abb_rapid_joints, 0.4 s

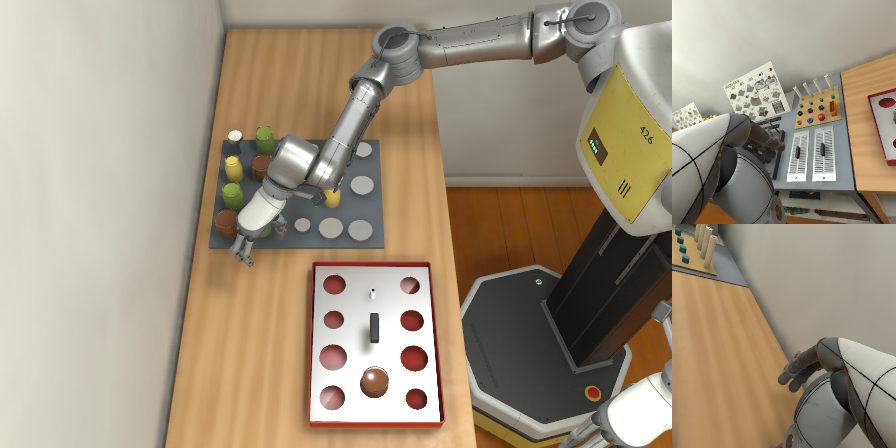R joints 64 38 -67 80 53 -51 36, 794 -119 128, 0 1 -100, 91 42 0, 71, tips 11 7 134, 26 94 136, 7 95 135, -11 43 71. L joints 66 131 -65 133 -91 51 -133, 384 449 362, 0 0 -100, -95 -30 0, 104, tips 9 10 133, 25 -112 135, 6 -113 135, -11 -113 131. Torso joints 791. Base. Camera 809 595 1268, -13 -54 -83, -97 24 0
T_ROB_R: MoveAbsJ [63.6,38.1,-67.2,79.6,53.4,-51.2,35.8], vmax, fine, tool0;
T_ROB_R: g_MoveTo 71.2;
T_ROB_R: Set_thumb [11.5,7.1,134.0];
T_ROB_R: Set_index [26.1,94.2,135.7];
T_ROB_R: Set_middle [7.1,94.7,135.4];
T_ROB_R: Set_ring [-10.6,43.4,71.0];
T_ROB_L: MoveAbsJ [66.3,131.5,-65.3,132.9,-91.2,51.4,-133.0], vmax, fine, tool0;
T_ROB_L: g_MoveTo 103.7;
T_ROB_L: Set_thumb [8.8,9.9,133.1];
T_ROB_L: Set_index [24.9,-112.5,134.8];
T_ROB_L: Set_middle [6.5,-112.6,135.3];
T_ROB_L: Set_ring [-11.4,-113.2,131.3];
Set_torso [791.2];
Set_base [0.0,0.0,0.0];

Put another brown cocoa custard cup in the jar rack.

T_ROB_R: MoveAbsJ [64.5,39.7,-67.2,67.5,59.7,-46.9,28.9], vmax, fine, tool0;
T_ROB_R: g_MoveTo 71.6;
T_ROB_R: Set_thumb [11.3,7.2,134.0];
T_ROB_R: Set_index [26.1,94.4,135.6];
T_ROB_R: Set_middle [7.1,94.9,135.5];
T_ROB_R: Set_ring [-10.6,43.5,70.7];
T_ROB_L: MoveAbsJ [66.4,131.5,-65.1,132.8,-90.9,51.6,-133.2], vmax, fine, tool0;
Set_torso [789.8];
